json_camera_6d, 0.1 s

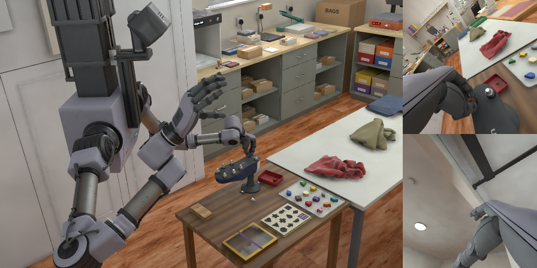R 48 -94 1049, 94 -27 19, -9 -76 -65, 96, tips 15 -12 123, 26 105 124, 5 106 125, -16 106 122, -40 102 103. L 239 97 2046, 7 89 45, -69 37 -63, 9, tips 14 -34 124, 21 -57 125, 5 -59 125, -12 -42 56, -28 -39 51. Base. Camera 1232, -7 -89 -46
{"right": {"position": [0.048, -0.094, 1.049], "rotation": [-0.320, -0.595, 0.737, -0.090, -0.756, -0.649], "gripper": 0.096, "thumb": [0.015, -0.012, 0.123], "index": [0.026, 0.105, 0.124], "middle": [0.005, 0.106, 0.125], "ring": [-0.016, 0.106, 0.122], "little": [-0.040, 0.102, 0.103]}, "left": {"position": [0.239, 0.097, 2.046], "rotation": [0.725, 0.264, -0.636, -0.685, 0.372, -0.626], "gripper": 0.009, "thumb": [0.014, -0.034, 0.124], "index": [0.021, -0.057, 0.125], "middle": [0.005, -0.059, 0.125], "ring": [-0.012, -0.042, 0.056], "little": [-0.028, -0.039, 0.051]}, "base": [0.000, 0.000, 0.000]}

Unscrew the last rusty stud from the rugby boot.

{"right": {"position": [0.048, -0.094, 1.050], "rotation": [-0.320, -0.596, 0.737, -0.090, -0.755, -0.650], "gripper": 0.096, "thumb": [0.015, -0.012, 0.123], "index": [0.026, 0.105, 0.124], "middle": [0.005, 0.106, 0.125], "ring": [-0.016, 0.106, 0.122], "little": [-0.040, 0.102, 0.103]}, "left": {"position": [0.238, 0.096, 2.048], "rotation": [0.974, 0.047, -0.221, -0.218, 0.461, -0.860], "gripper": 0.000, "thumb": [0.018, -0.057, 0.115], "index": [0.020, -0.045, 0.120], "middle": [0.005, -0.047, 0.119], "ring": [-0.012, -0.042, 0.056], "little": [-0.027, -0.039, 0.052]}, "base": [0.000, 0.000, 0.000]}
